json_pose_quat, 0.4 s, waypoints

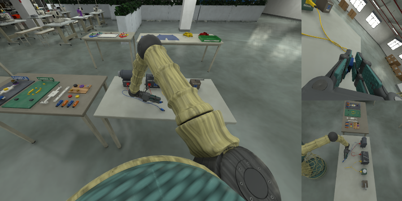R 667 -433 943, -59 -75 -30, -78 45 43, 13. Base. Head -30 45. Camera 120 -41 1611, 61 -35 -71, -50 -87 0
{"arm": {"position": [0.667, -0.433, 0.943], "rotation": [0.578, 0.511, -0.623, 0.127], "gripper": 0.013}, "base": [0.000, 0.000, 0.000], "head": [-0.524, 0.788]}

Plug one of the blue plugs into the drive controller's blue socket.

{"arm": {"position": [0.719, -0.455, 0.954], "rotation": [0.603, 0.648, -0.443, 0.142], "gripper": 0.000}, "head": [-0.522, 0.789]}
